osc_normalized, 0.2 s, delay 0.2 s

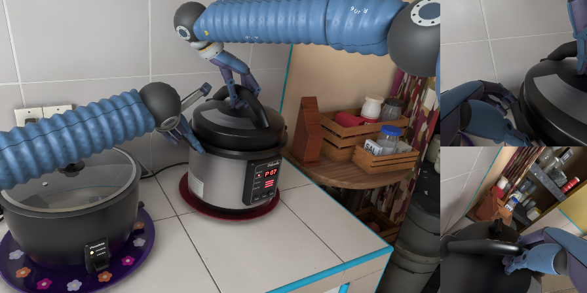R 886 -12 1230, 3 -5 -100, -2 -100 5, 0, tips 10 49 142, 24 56 140, 6 62 142, -8 83 135. L 818 94 1152, 23 -57 -79, -92 -40 2, 84, tips 12 2 145, 23 -97 142, 7 -98 143, -11 -86 138. Camera 39 225 1565, 85 -22 -47, -21 -97 8

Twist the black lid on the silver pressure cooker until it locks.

[-0.011, 0.002, -0.005, 0.000, 0.000, 0.102, 0.51, 0.020, -0.154, 0.008, 0.002, 0.080, 0.010, 0.000, 0.051, 0.000, -0.006, 0.049, 0.013, -0.009, 0.009, 0.030, 0.000, 0.000, 0.000, -0.96, 0.012, 0.129, -0.027, -0.003, -0.051, 0.000, -0.006, -0.046, 0.000, 0.000, -0.080, 0.000]
